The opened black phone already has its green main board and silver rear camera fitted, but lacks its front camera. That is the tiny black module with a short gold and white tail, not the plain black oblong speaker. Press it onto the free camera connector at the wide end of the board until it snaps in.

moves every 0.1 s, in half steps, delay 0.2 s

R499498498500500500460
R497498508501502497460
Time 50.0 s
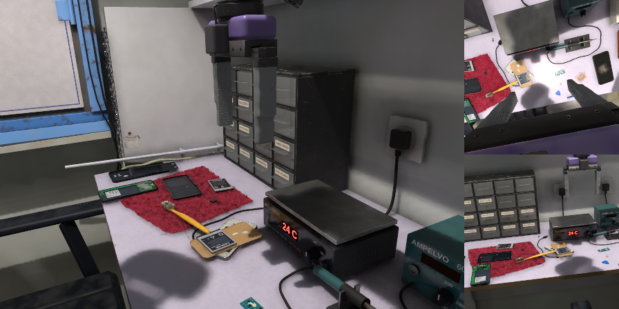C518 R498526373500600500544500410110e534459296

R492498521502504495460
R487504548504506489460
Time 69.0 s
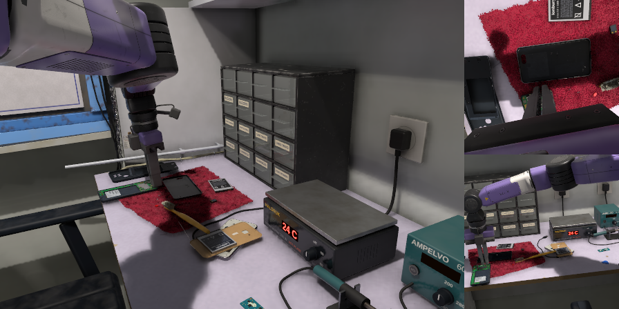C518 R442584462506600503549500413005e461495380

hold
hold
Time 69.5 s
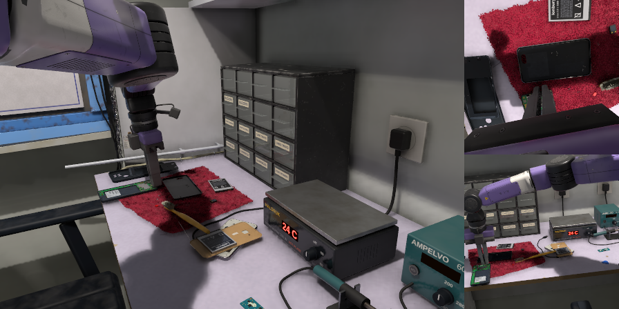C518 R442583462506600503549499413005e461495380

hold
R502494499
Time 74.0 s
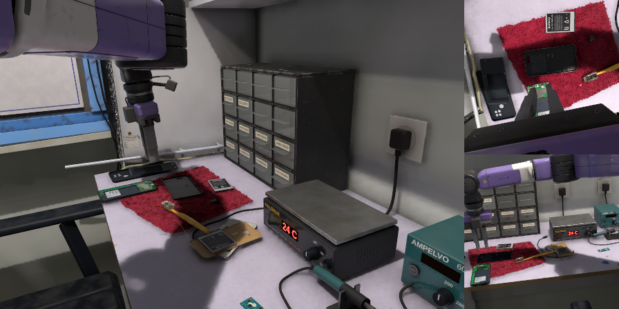C518 R442566462507600503548500412022e467490379

done
